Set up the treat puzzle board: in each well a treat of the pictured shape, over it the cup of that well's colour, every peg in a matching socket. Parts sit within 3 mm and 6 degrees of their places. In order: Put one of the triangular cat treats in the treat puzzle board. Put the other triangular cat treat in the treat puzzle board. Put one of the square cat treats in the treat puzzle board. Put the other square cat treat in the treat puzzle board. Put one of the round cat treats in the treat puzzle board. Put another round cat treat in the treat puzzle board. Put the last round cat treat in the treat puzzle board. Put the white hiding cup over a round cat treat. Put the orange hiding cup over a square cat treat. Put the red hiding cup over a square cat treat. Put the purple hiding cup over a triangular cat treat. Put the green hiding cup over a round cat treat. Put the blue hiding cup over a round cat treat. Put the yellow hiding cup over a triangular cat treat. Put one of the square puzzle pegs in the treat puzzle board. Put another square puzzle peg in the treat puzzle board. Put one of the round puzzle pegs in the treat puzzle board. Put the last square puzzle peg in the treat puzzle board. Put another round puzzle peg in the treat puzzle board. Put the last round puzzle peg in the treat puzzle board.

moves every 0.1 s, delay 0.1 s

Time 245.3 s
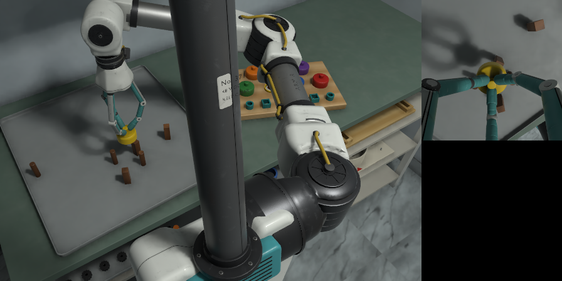C548 R446682425499600500575501434008t500490699i509505699m490506700e531628435

R562499538
R562499537
R562499537e559502493
R562499537e557501490
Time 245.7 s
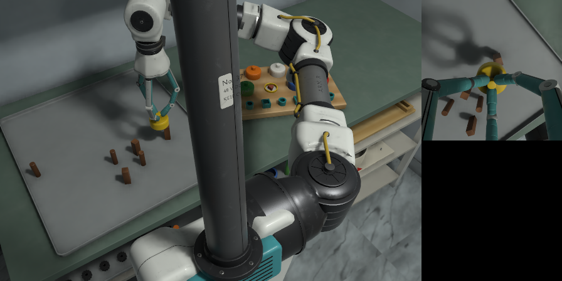C548 R466682438499600500575500434008t500490699i509505699m490506700e551629435

R561498538e554502488
R562498538e551502486
R562499538e550502484
R562499538
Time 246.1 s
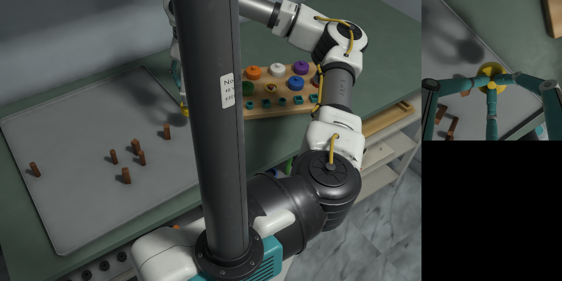C548 R486682450499600500575500434008t500490699i509505699m490506700e569630432

R562499537
R561498537
R562498537
R562498537
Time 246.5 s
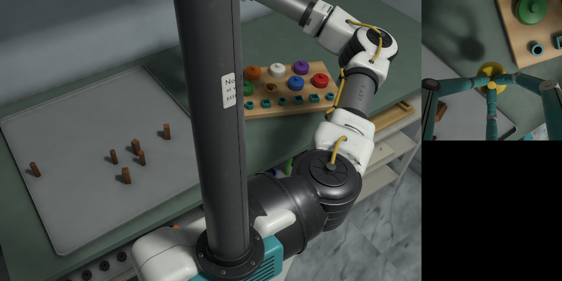C548 R506682463499600500575500434008t500490699i509505699m490506700e583630426

R562499538t500510497m513491495
R562500538501500499500
R561503537
R560507536
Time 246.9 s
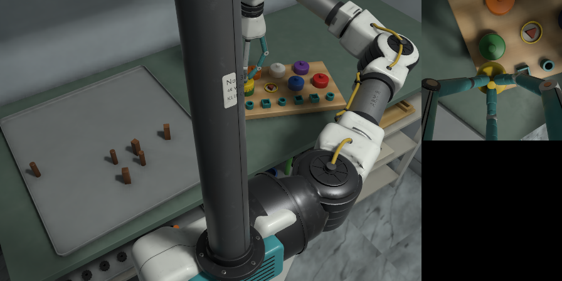C548 R529683477500600500575500434008t500490699i509505699m490506700e594631420

R553514532
R543521525
R529523517
R516521509
